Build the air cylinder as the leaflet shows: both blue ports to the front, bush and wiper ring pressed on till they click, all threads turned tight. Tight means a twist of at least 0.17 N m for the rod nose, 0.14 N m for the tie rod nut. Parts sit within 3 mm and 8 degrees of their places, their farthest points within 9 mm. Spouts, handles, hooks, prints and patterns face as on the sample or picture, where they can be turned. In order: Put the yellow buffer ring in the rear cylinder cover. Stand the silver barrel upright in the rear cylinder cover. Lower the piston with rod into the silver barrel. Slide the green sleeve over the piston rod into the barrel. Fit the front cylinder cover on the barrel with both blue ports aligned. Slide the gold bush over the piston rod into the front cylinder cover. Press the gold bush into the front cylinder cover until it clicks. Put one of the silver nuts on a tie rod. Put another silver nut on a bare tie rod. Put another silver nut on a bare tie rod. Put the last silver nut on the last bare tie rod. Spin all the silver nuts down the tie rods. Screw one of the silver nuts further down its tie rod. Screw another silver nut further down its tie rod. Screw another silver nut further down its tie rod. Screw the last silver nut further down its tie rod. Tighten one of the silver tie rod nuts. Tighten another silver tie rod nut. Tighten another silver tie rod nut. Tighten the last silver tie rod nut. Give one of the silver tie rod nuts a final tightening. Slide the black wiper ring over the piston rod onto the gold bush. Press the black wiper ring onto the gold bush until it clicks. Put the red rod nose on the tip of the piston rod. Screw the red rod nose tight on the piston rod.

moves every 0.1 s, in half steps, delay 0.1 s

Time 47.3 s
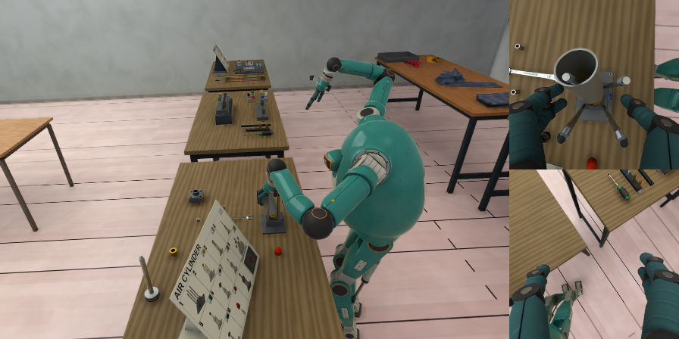C530 R573643678463590520548500588126t500425646i512574647m488574647e666612674 L510698529496591541600502505080t500548645i512450646m488452646e539653436

L500492500i500502500
L500492500
L500494500
L498492500
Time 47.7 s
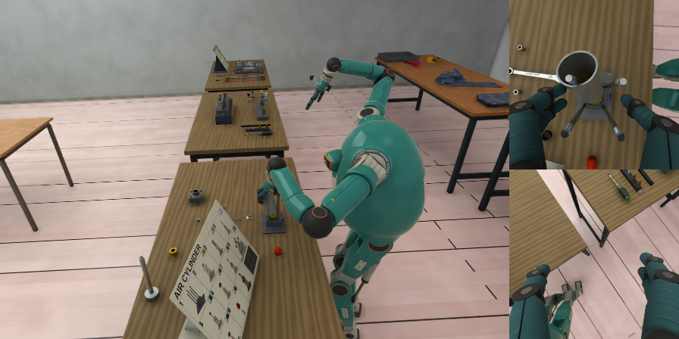C530 R573643678463590520548500588126t500425646i512574647m488574647e666612674 L510696529496591541600502506079t500548646i512453647m488452646e539652436

L498492500
hold
hold
hold
L500482498t500498500i500502500m500503501
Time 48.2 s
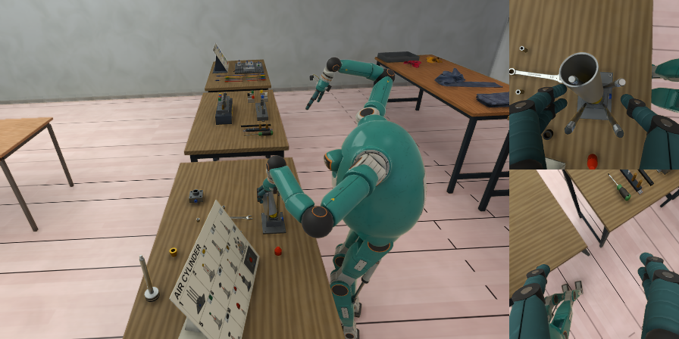C530 R573643678463591520548500588126t500425646i512574647m488574647e666612674 L510695529496591541600502506079t500548646i512453647m488452646e539651436

L500462498t500487499i500511499m500511500
L500442500t500497500i500503500m500504500
L500434502t500485498i500513499m500513499
L495448505498496500500t500504500i500497500m500497500
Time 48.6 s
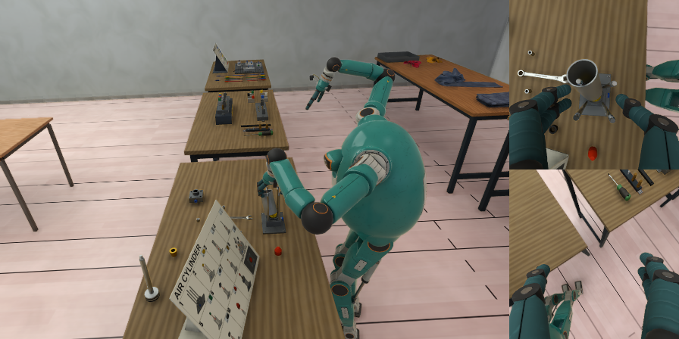C530 R573643678463590520548500588126t500425646i512574647m488574647e666612674 L510685529496591541600502506065t500541645i512459646m488459646e538648436

L493468509494492497500
L492486511492490497500
L494494513490488497500
L494498513488484496500
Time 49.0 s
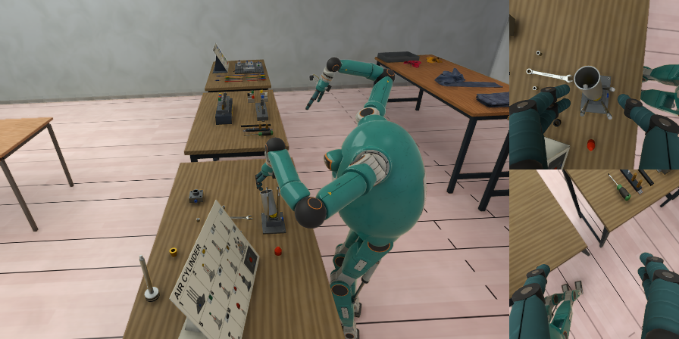C530 R573643678463591520548500588126t500425646i512574647m488574647e666612674 L508679531495593535599501513071t500544645i512457646m488457646e532646442

L492498517488482496500
L487502522485478494500
L486504528481474493500
L484504530481474493500
